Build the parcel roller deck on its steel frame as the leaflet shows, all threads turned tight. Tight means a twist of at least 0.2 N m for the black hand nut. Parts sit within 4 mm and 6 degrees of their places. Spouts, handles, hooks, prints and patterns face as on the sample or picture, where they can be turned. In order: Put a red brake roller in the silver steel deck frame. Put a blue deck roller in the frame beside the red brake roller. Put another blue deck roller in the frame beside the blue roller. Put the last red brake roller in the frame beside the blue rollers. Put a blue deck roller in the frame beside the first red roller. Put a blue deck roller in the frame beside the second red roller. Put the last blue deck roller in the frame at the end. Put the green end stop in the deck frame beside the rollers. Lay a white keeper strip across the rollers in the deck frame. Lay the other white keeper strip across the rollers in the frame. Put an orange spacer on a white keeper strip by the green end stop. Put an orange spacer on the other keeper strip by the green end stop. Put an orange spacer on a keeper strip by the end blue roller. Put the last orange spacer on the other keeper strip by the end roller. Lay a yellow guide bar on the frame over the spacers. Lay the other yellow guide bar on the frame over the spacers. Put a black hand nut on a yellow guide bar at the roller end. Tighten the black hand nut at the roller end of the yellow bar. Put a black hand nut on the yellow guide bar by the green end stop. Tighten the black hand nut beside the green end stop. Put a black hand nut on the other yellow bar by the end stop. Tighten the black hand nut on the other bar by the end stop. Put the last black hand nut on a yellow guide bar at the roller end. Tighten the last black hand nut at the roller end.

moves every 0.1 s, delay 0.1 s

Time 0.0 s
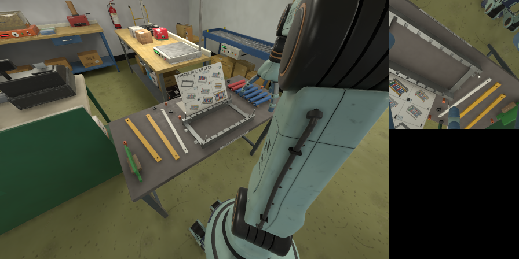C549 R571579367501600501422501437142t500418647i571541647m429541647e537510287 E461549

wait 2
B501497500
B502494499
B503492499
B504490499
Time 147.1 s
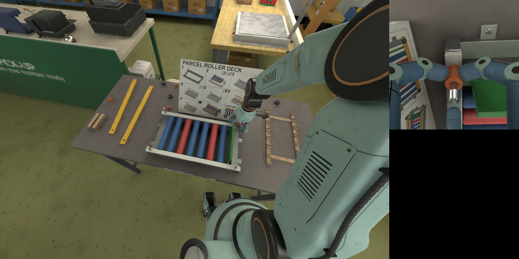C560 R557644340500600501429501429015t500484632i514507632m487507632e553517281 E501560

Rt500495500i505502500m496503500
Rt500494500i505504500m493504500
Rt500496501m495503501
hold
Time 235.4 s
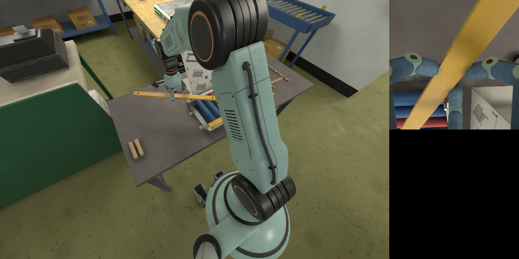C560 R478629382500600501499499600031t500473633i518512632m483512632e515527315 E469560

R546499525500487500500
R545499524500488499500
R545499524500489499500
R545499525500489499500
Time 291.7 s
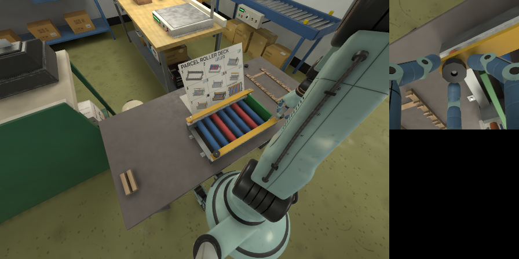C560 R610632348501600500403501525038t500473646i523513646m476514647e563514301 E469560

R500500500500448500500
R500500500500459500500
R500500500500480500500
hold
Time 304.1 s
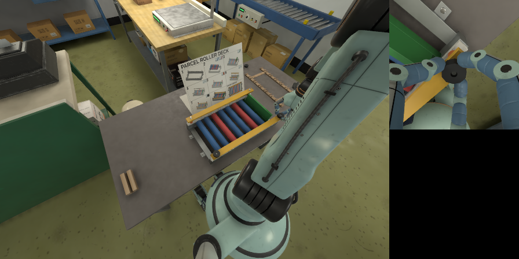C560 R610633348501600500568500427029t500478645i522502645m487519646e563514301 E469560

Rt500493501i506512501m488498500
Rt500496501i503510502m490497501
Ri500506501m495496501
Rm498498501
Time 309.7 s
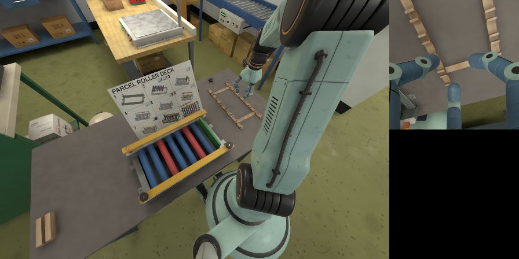C560 R565624379500600500594500465042t500471646i526514646m475514647e546516307 E469560

B499467500
B500469500
B500471499
B500473499
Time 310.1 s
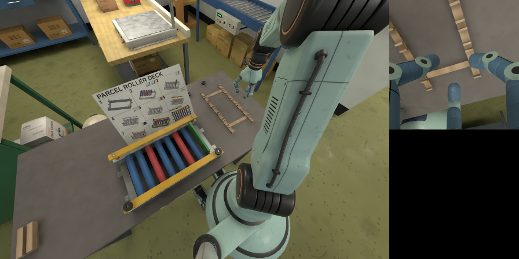C560 R565624379500600500594500465042t500471646i526514646m475514647e546516307 E469560

B500475500
B500477500
B499479499
B499481499
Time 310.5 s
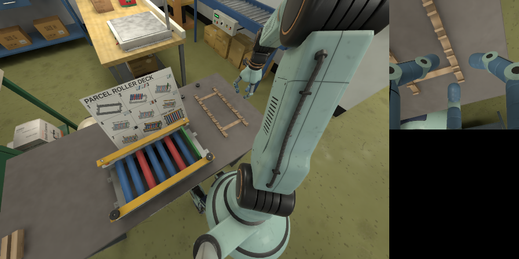C560 R565623379500600500594500465042t500471646i526514646m475514647e547516308 E469560

B500484500
B500487500
B500490500
B500492500
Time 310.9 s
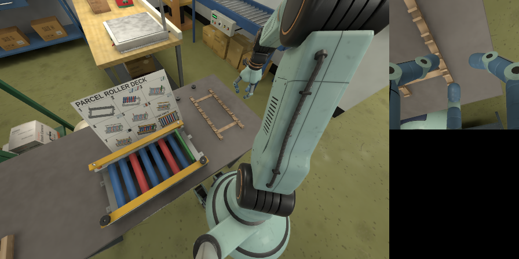C560 R565624379500600500594500465042t500471646i526514646m475514647e546516308 E469560

B500495500
hold
hold
hold
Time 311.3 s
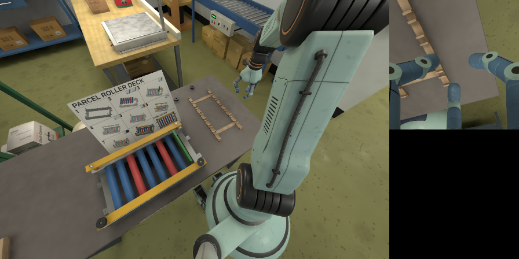C560 R565623379500600500594500465042t500471646i526514646m475514647e546516308 E469560

hold
hold
R493502505500495500500
R485503510500489500500
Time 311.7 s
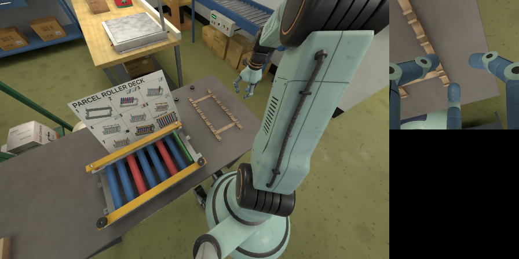C560 R564624379500600500594500466042t500471646i526514646m475514647e545516308 E469560

R476506517500482500500
R469507523500477500500
R463509527500473500500
R461509529500471500500
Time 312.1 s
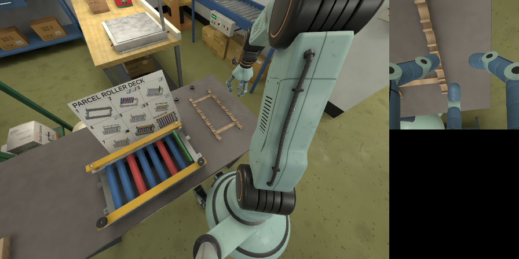C560 R551627389501600500600499501042t500471646i526514646m475514647e542521315 E469560

R460509528500471501500
R460509528501471501500
R461509528501471501500
R461509528501471501500
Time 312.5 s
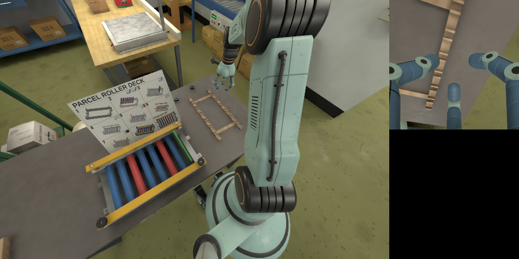C560 R533630402501600500590499544042t500471646i526514646m475514647e535529324 E469560

R461510529501471500500
R461510529501471500500
R461509528500471501500
R461509528500471501500
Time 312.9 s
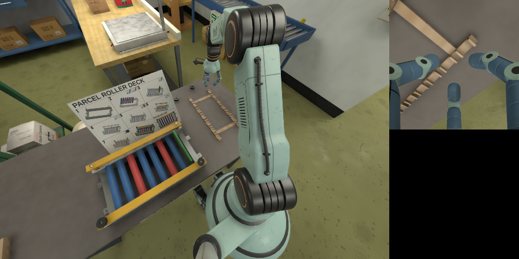C560 R518634413501600500566499575042t500471646i526514646m475514647e528542334 E469560

R463509527501472501500
R466508524501475501500
R474506518501481500500
R483504513501487500500
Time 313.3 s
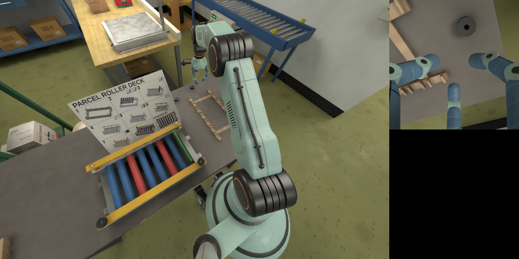C560 R502637424500600500531499595042t500471646i526514646m475514647e522558342 E469560

R492502506500493501500
R498501502
hold
R500500500
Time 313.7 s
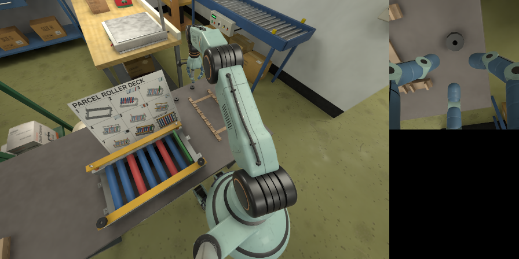C560 R499638426500600501523499597042t500471646i526514646m475514647e521562343 E469560

R500501500
R498506500
R496513499
R493521498
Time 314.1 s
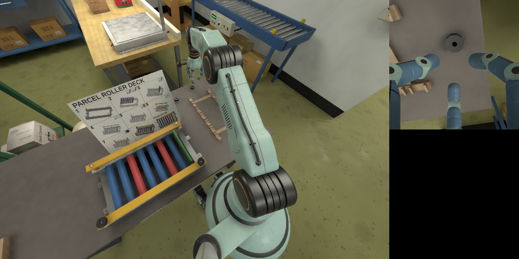C560 R498642426500600501523499597042t500471646i526514646m475514647e520563343 E469560

R492526498
R494526499
R497522499
R499517499
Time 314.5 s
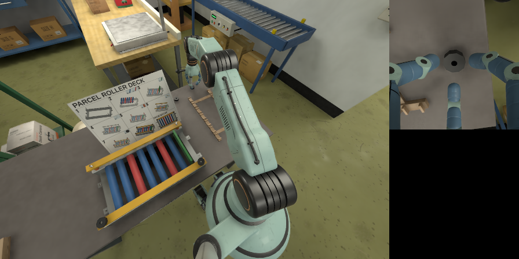C560 R496653426500600501523499597042t500471646i526514646m475514647e518567345 E469560

R499512500
R500507500
hold
hold
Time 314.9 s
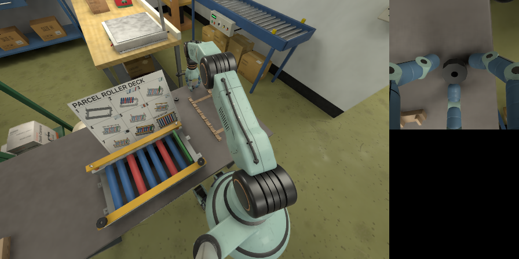C560 R496655426500600501523499597042t500471646i526514646m475514647e518569345 E469560

Rt500504500i496498500m504498500
hold
Rt500504500i496498500m504498500
Rt500504500i496498500m504497500
Rt500504500i496498500m504497500
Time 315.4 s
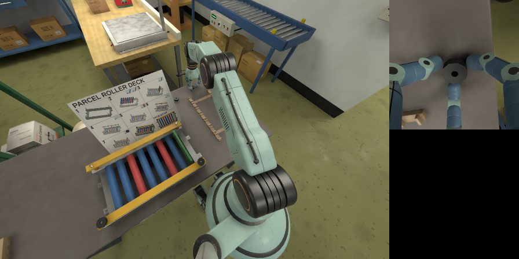C560 R496655426500600501523499597032t500476646i521512646m479512647e518569345 E469560

Rt500504500i496498500m504497500
Rt500505500i496498500m505498500
Rt500502499i496498498m504498498
Rt500508496i488493494m512493494
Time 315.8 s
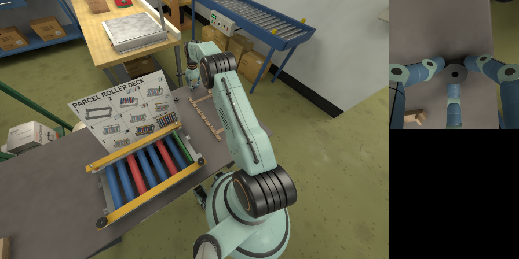C560 R496655426500600501523499597027t500479647i519511647m482510647e518569345 E469560

Rt500514493i481489489m519489489
Rt500517492i479488488m521488487
hold
Rm521490488
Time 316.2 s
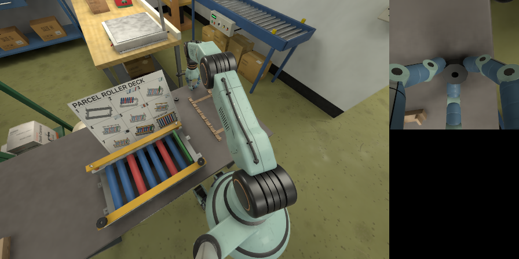C560 R496655426500600501523499597024t500480646i518510646m483509646e518569345 E469560

hold
Rt500510495i486491492m514494493
R500498500
R500491499
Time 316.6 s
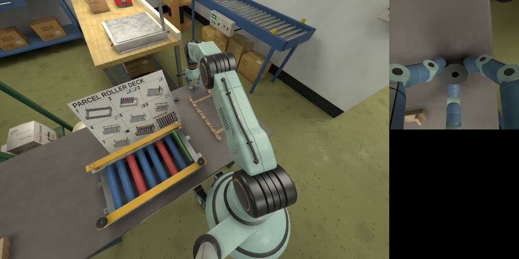C560 R496655426500600501523499597024t500480646i518510646m483509646e518569345 E469560

R500483496i485491493
R501479481500497500500
R502479465500494500500
R502483454500492500500t500512495i484491492m515493493
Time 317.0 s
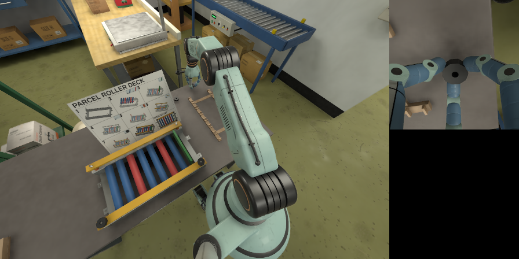C560 R496648420500600501520499598025t500480646i519510646m483509646e519554339 E469560

R503489449500491500500t500513494i482489490m517492491
R502493448499489499500t500515493i480488488m519491489
R500493447499486499500i479488488m520490489
R497492448499481500500
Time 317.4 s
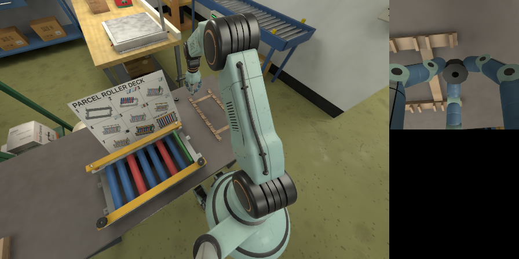C560 R497644398500600502504498600024t500480646i518510646m483509646e519534325 E469560

R494489448499477500500t500515493
R491487450499473500500
R488485451499470500500
R486485454499467499500
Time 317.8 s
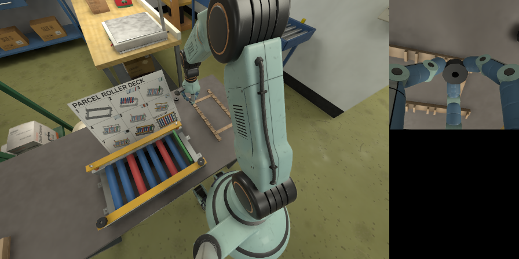C560 R493639375499600502467498594024t500480646i518510646m483509646e520521310 E469560

R485484458499466499500
R484484461499465500500
R484483464499465500500
R484483466499466500500
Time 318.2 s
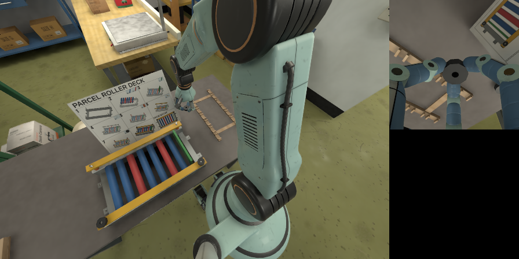C560 R487632357500600502425498566024t500480646i518510646m483509646e521514297 E469560

R483484466499466500500
R484485467499467500500
R486485470499469500500i479487488m521491489
R489488477499476500500
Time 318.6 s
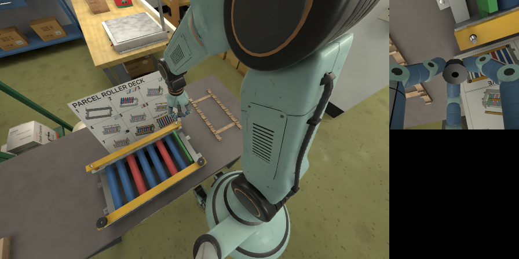C560 R479624341499600501401499514024t500480646i518510646m483509646e524509287 E469560

R492493485499485500500
R496497493500492500500
R499499498
hold
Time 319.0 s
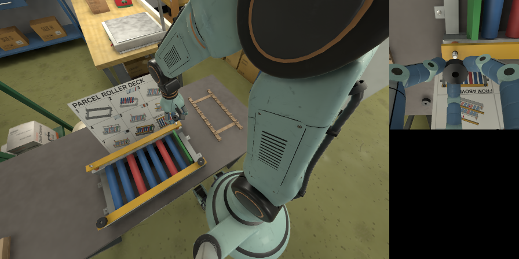C560 R477622336500600501400500499024t500480646i519510646m484509646e525508285 E469560

R500500500499501500500
hold
hold
R500508501
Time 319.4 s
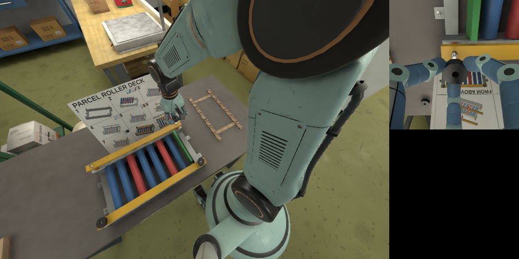C560 R477622336500600501400500500024t500480646i519510646m484509646e524508285 E469560

R500515501
R500517501
R500516501
R500510501
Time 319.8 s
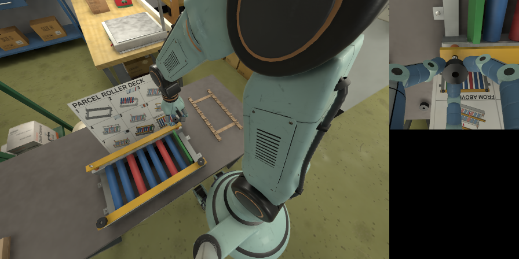C560 R477629337500600500400500500024t500480646i519510646m484509646e521510288 E469560

hold
hold
hold
R500501500
R500504500
